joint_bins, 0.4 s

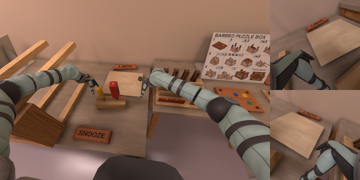R joints 69 20 -65 62 77 -67 87, 571 31 808, -31 38 -87, 94 -4 -35, 60, tips 13 -10 103, 13 88 104, 5 37 62. L joints 63 63 -80 63 123 -49 31, 564 357 794, -31 -39 -87, -93 -9 37, 60, tips 13 10 103, 13 -87 104, 5 -36 62. Torso joints 249. Base. Head 8 44. Camera 137 13 1368, 62 10 -78, 13 -99 -2

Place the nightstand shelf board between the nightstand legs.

128 122 128 118 128 131 125 189 128 128 128 128 128 128 128 128 128 128 128 128 128 128 128 128 189 128 128 128 128 128 128 128 128 128 128 128 128 128 128 128
